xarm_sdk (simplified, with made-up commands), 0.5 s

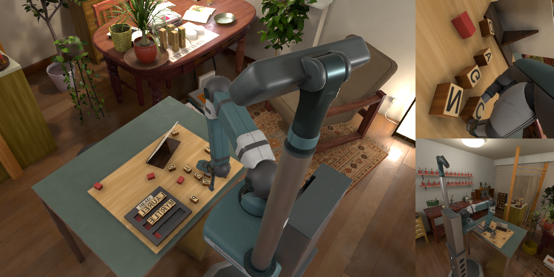R 424 -173 34, 4 -42 -91, 100 9 1, 18, tips 14 23 124, 15 69 125, 6 44 70. Base. Camera -179 559 1247, 45 -53 -72, -75 -66 3
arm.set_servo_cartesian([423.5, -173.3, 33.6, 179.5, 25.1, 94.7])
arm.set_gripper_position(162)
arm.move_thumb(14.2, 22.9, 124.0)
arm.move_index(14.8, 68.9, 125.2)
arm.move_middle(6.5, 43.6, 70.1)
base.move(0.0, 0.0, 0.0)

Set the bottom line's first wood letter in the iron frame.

arm.set_servo_cartesian([423.7, -176.2, 33.0, 179.5, -3.2, 57.3])
arm.set_gripper_position(34)
arm.move_thumb(14.8, 27.5, 123.4)
arm.move_index(15.1, 64.4, 124.5)
arm.move_middle(6.4, 43.6, 68.9)
base.move(-0.1, 0.0, 0.0)
